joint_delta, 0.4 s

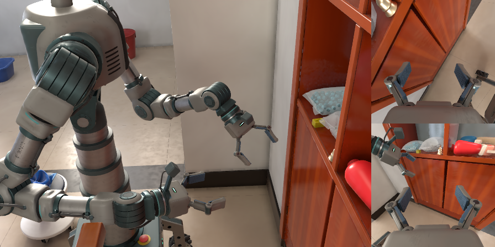R joints -37 1 23 133 88 -38 107, 335 -274 805, 93 34 -15, 34 -94 -2, 96. L joints 23 -3 -41 101 7 -72 151, 503 -105 766, 54 -44 -72, -83 -39 -39, 96. Torso joints 298. Base. Camera 256 -963 1433, 3 85 -53, 99 -8 -8

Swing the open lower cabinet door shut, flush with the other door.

done
